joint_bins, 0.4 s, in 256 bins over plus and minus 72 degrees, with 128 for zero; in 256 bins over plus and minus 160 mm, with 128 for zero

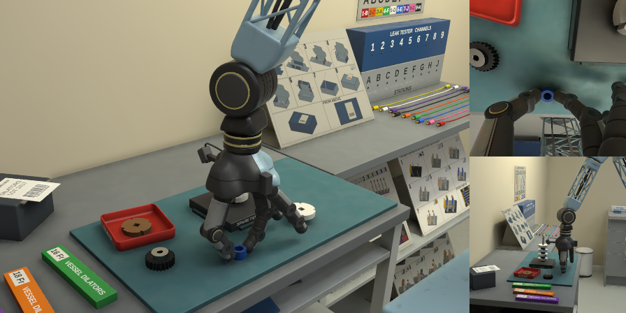R joints -9 22 9 132 -8 26 115, 504 141 33, 0 0 -100, -1 -100 0, 20, tips 0 -24 175, 30 118 162, 0 20 177, -30 118 162. Torso joints 502. Camera -60 639 505, 70 -60 -38, -65 -76 2

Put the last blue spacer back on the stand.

133 121 130 124 132 140 121 9 128 130 128 128 121 133 128 128 128 128 120 133 128
